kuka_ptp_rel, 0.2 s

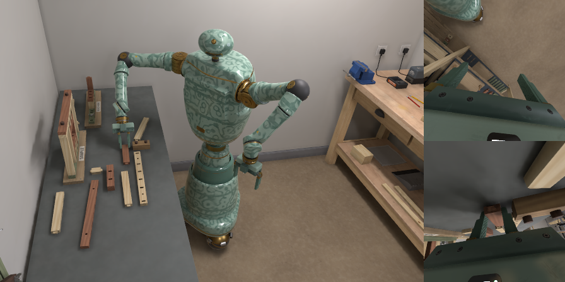R joints 95 62 -123 107 93 -20 -9, 489 -233 859, 37 52 -77, -82 58 0, 31. L joints -11 127 -21 129 108 -42 45, 310 422 927, 0 0 -100, 1 100 0, 110. Torso joints 325. Base. Camera 1360 1012 2021, -64 -49 -60, -65 76 7

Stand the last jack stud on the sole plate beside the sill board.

R: PTP_REL {A1 1.74, A2 2.02, A3 0.44, A4 1.72, A5 2.20, A6 -2.32, A7 -0.86}
R: GRIP(0.0)
L: PTP_REL {A1 0.02, A2 0.03, A3 -0.02, A4 0.06, A5 -0.05, A6 0.02, A7 0.06}
